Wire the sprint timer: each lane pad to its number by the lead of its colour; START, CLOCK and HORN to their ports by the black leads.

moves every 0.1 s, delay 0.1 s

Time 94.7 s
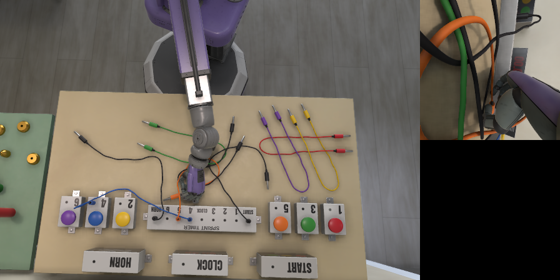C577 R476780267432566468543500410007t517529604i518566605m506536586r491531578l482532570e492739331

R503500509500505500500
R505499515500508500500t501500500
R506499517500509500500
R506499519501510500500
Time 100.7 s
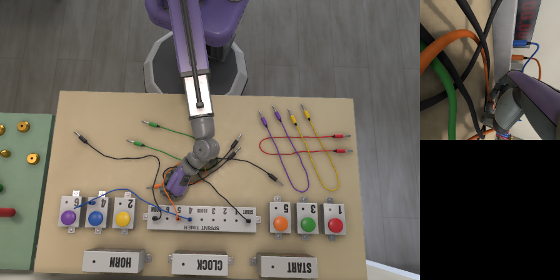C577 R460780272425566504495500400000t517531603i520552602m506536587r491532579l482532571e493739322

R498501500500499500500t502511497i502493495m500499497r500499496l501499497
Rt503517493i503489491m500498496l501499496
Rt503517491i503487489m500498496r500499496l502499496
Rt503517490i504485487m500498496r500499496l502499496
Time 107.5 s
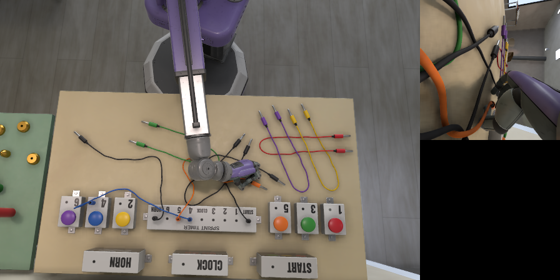C577 R537780276551569449571500570012t518526604i517570605m507536586r491531578l482532570e490739306

R504499496501485502500
R504499496501485502500
R504499496501485502500
R504499496501486501500
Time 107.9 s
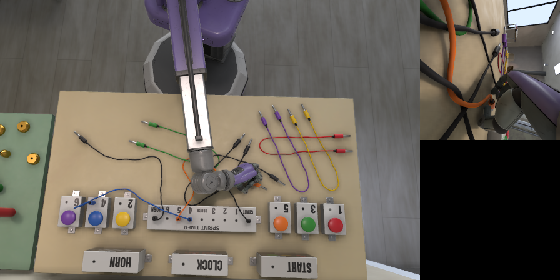C577 R539780275559570460556500583012t518526604i517570605m507536586r491531578l482532570e492738296

R503499497501488501500
R502499499501493501500
hold
hold
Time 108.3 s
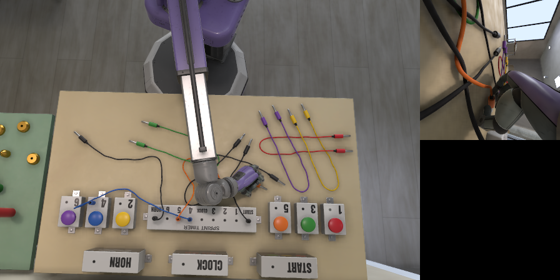C577 R541780274563572470544500590012t518526604i517570605m507536586r491531578l482532570e495738288

hold
Rt500504500i501497500
Rt500506500i501495500
R499500501
R499500501500499500500i500495499
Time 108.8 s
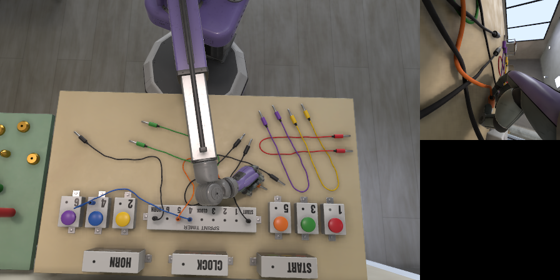C577 R541780274562572470544500590006t518530604i518566605m507536586r491531578l482532570e495738288

Ri501495499
Ri501495499
Rt500502499i501496499
Rt500503499i500496499
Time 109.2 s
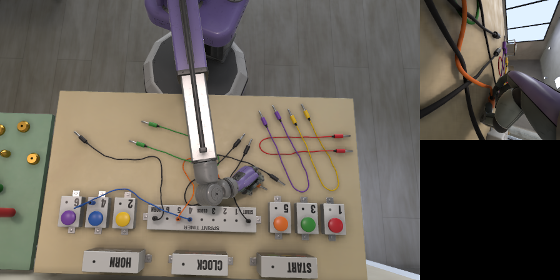C577 R541780274563572470543500590002t518532604i519561604m507536586r491531578l482532570e495738287

Rt500504500i500496500
R499498500t501504498i501495498
R499497500t502515491i503485490m500499497r500499496l501500497
R500493500t504524482i506478480m500498496l502499496
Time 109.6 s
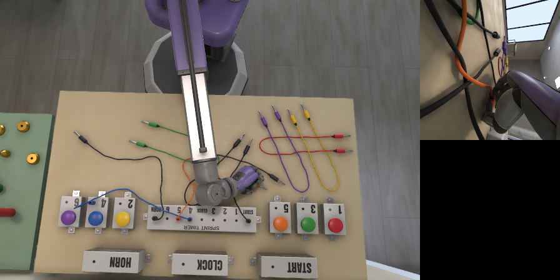C577 R540780274563572470543500590000t518534604i519559604m507536586r491531578l482532570e495738287

R501487500t503520487i504482485m500498496r500499496
R502482499t502517490i503485490m500498496r500499496l502500496
R503479497t501514493i502489494m500498496r500499496l502500496
R502482496m500499496r500499496l501499496
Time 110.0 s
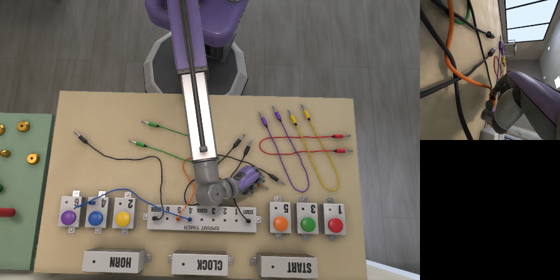C577 R541775273563572470543500590000t518536603i519557603m507534581r492530573l483531565e496735287

R501490498i503487492m500499496r500499496l501499496
R500496500m500499496r500499496l500499496
Rm500499496r500499496
Rm500499496r500499496l500501498
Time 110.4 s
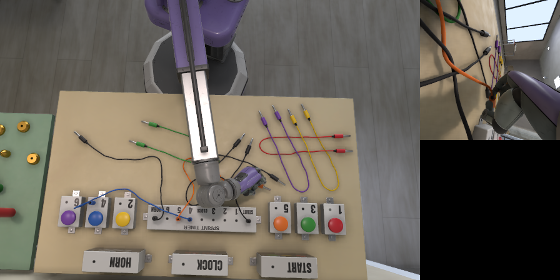C577 R542772272563572470543500590000t518536604i519558604m507532576r492529569l483530559e496731286

Rm500500496r500500496
R499500501
R499506502
R498512503m500501498r500500497l501500500
R497516504
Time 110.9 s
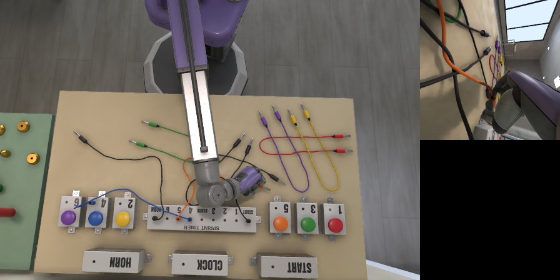C577 R542773273563572470543500590000t518536604i519558604m507532572r492529566l483531557e496732286

R497515504
R498511504
R498507503
hold
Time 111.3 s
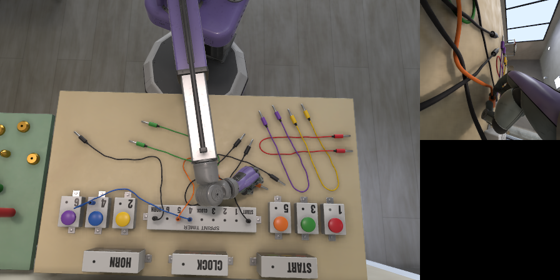C577 R541779274563572470543500590000t518536604i519558604m507533570r492528565l483531556e496737287

hold
R500499501
hold
hold
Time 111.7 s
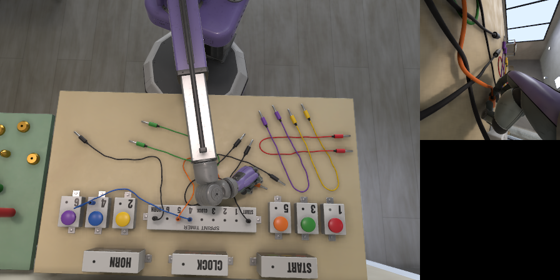C577 R541780274563572470543500590000t518536604i519558604m507533570r492528565l483531556e495738287

Rt501507496i502493496r500500499
Rt501500500i500501500r500499500l501500500
Rt500499500r499500500l499500500
Rr500500499l499500500
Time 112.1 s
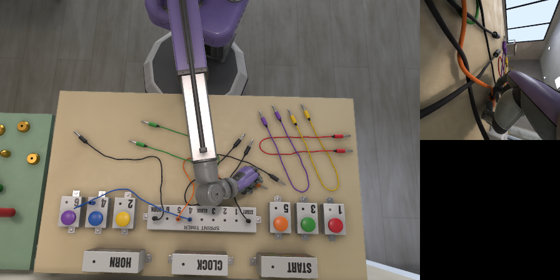C577 R541780274563572470543500590000t518536604i519559604m507533570r492528565l484531556e496738287

Rt500499500i500499500l500500501
Rt500498500i499500500l501500500
Rt499495499i499503500
Ri499504500
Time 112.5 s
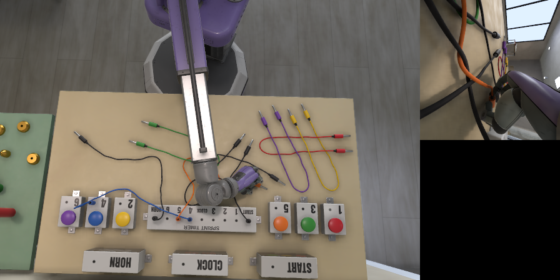C577 R541780274563572470543500590000t518534605i519561605m507533570r492528565l483531556e496738287

Rm500500502r500500502l500500502
Rt500501500i500501500m500500506r499501505l500499505
Rm500500509r499501505l499501507
Rm500502507r499502509l500500508
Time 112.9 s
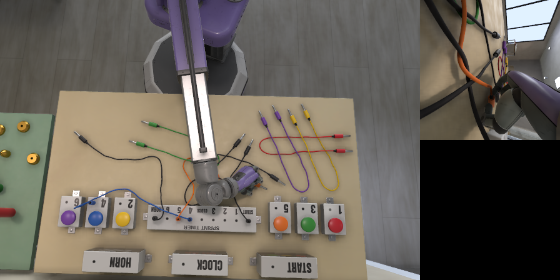C577 R541780274563572470543500590003t517530604i518564605m507533572r492528567l483530558e496738287

Rm500501505l500502508
Rr500502506l500501505
Rm499501503l500502504
Rm499501503
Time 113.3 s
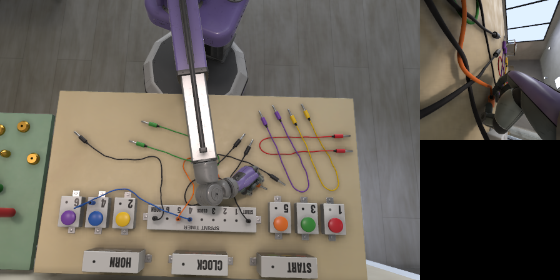C577 R541780274563572470543500590002t517532604i518564605m507534580r491530576l482531567e496738287

Rm500501503l500501503
Rm500501503l500500502
Rm500501503
Rm500501503
R499498501501500502500m500501502
R499497501502501505500
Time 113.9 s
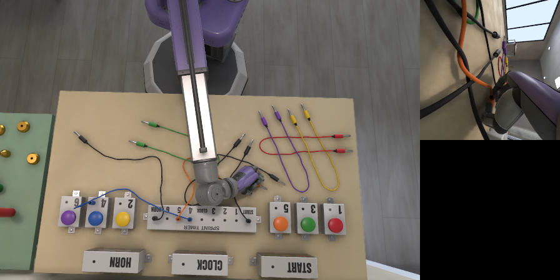C577 R541780274563572470543500590003t517532604i518564605m507535586r492531578l482532570e496738287

R500497501503501507500
R500497501503501506500
R500497501502500504500
hold
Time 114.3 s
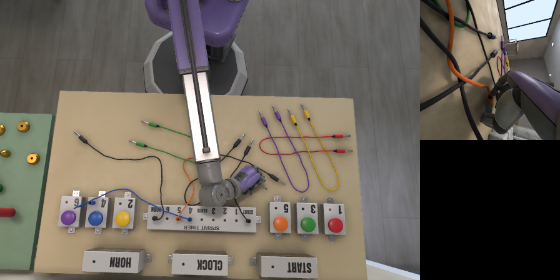C577 R540779274556578473544500590003t517532604i518564605m507536586r492531578l482532570e498735287

hold
hold
Rt500503500i500497499
Rt500505500i500495499
hold
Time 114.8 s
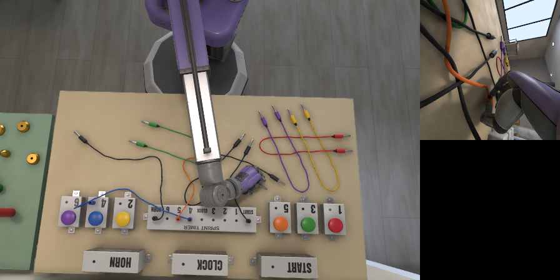C577 R540779274556579473544500590001t517533604i518563604m507536586r492531578l482532570e498735286

Ri500496499
Rt501503497i501495497
Rt502515490i503485489m500499497r500499496l501500497
Rt504524482i506477481m500498496l501499496
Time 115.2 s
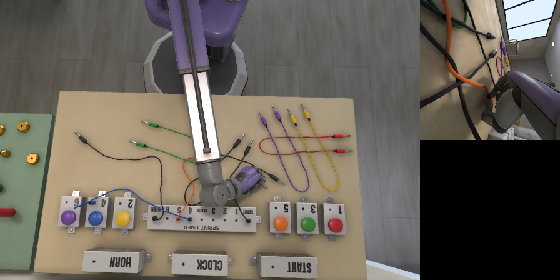C577 R540779274556579473544500590000t518535604i519560603m507536586r492531578l482532570e498735286

R499499501t504527480i505477480m500498496r500499496
Rt504528478i505476480m500498496r500499496l501499496
Rt504529477m500498496r500499496l502500496
Rt504528476i506476479m500499496r500499496l502500496
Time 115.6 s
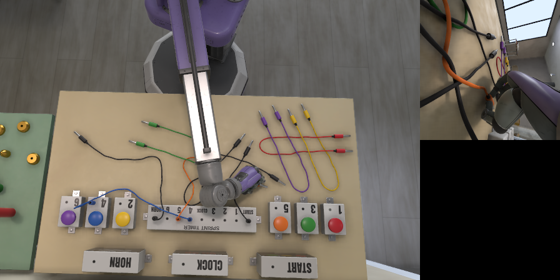C577 R540779274556579473544500590000t518536604i519558603m507533581r492530573l483531565e498735286

Ri506475478m500499496r500499496l501500496
Rt504528475m500499496r500499496l500499496
Rm500499496r500499496
R500497501m500499496r500499496l500500498
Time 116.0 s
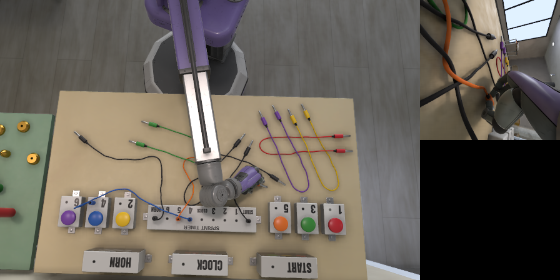C577 R540779274556579473544500590000t518537605i519559603m507532576r492529569l484530559e498735286

R500495501
R500490500m500500497r500500497l500501499
R501485500
R502481498
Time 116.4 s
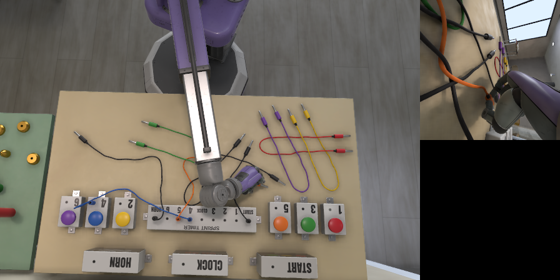C577 R540777274556579473544500590000t518537605i519559603m507531572r492528566l483531557e498733286

R503480497t504527474m500501498r500501498
R502486498
R501493500
hold
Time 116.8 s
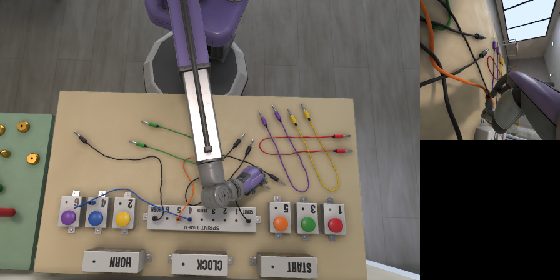C577 R541771273556579473544500590000t519537605i519559603m507532570r492529565l483531557e499728285

hold
hold
R500491501501505500500
R500482501503512500500
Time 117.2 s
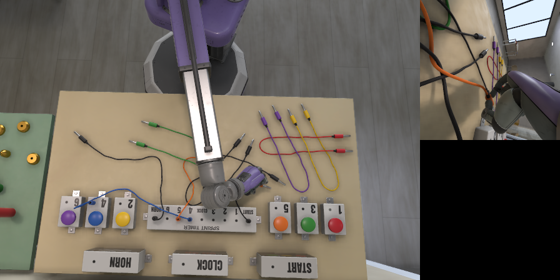C577 R542771273556579473544500590000t519537605i519559603m507532570r492529564l483531557e499727285

R500472502505519500500
R501468502507523500500
R501466501510526501500
R502467500512528500500
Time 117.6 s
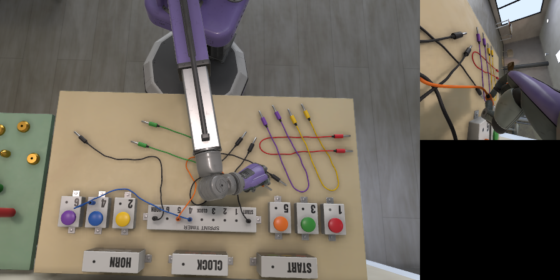C577 R542760273547582466566493575000t519537605i519559603m507532570r492529564l483531557e498720291

R504471498513528500500
R505474496514528499500
R507478492515528499500
R508480490515528499500
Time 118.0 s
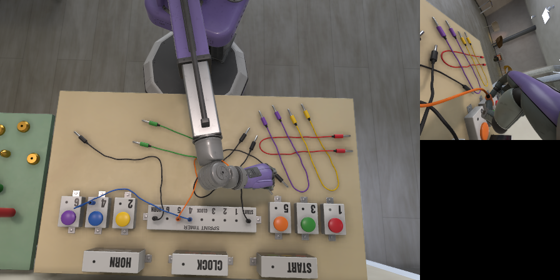C577 R543750271533588467589483542000t519537605i519559603m507532570r492529564l483531557e498711298

R510485489515527499500
R510487488516527498500t503527473i506476480r499500498
R510491486516528497500
R510494485516528497500
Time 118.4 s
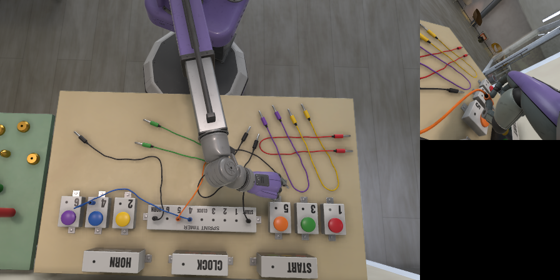C577 R547744267523594477597476502000t519537605i519558603m507532570r492529564l483531556e502705299

R511496486516527496500
R511497486516527496500
R510498486515527495500
R509499486515528495500
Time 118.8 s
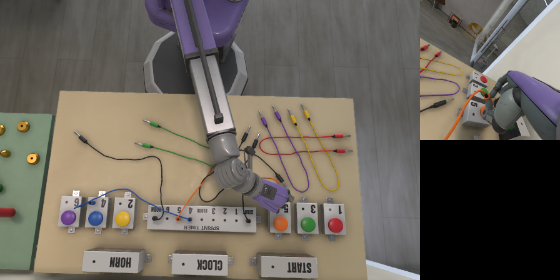C577 R551744261521597490589476460000t519537605i519558603m507532570r492529564l483531556e507704298

R508499488514528494500
R507499489514528493500
R506499491513528493500
R505500492513528492500
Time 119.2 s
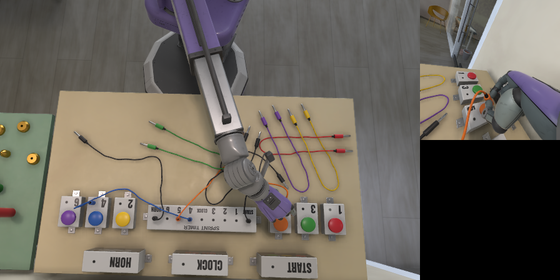C577 R555744256528596501565482426000t519537605i519558603m507532570r492529564l483531556e512704298

R503502494512528491500
R501504496511529491500
R500505499510529490500
R499506501509529489500t503527471
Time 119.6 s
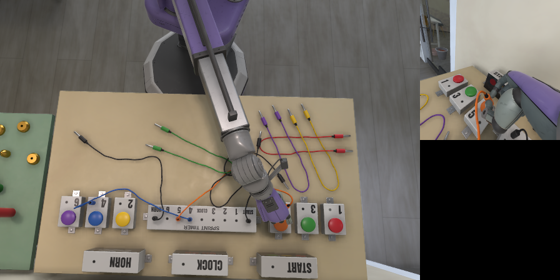C577 R556745254540592503530490405000t519537605i519558603m507532570r492529564l483531556e516705300

R498508502508529489500
R498509502507529488500
R499510503505528488500t504528475i507474476
R499512503504527487500
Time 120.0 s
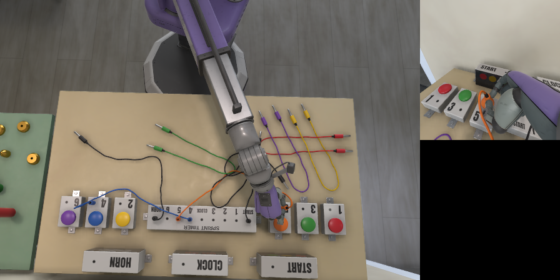C577 R556748254554584494490500400000t518537605i519558603m507532570r492529564l483531556e519709307

R498513503503525487500
R499513503502525487500
R499512503500523488500t504528473
R499512503499520489500
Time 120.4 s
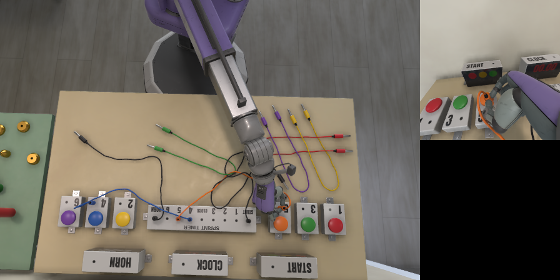C577 R556754254563574477458508410000t519538606i519558603m507532570r492529564l483531556e523716314

R499512502499513491500
R499512502500508495500
R500507501
R500502501
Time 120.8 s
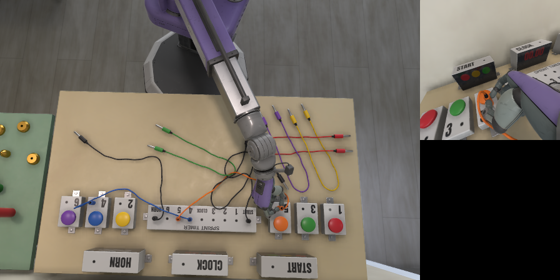C577 R556758254565567465444512418000t519538606i519558603m507532570r492529564l483531556e526722319

hold
hold
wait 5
R499500501498500498500t503526477i506476480
R499502501497500496500t502522481i505479484l501500500
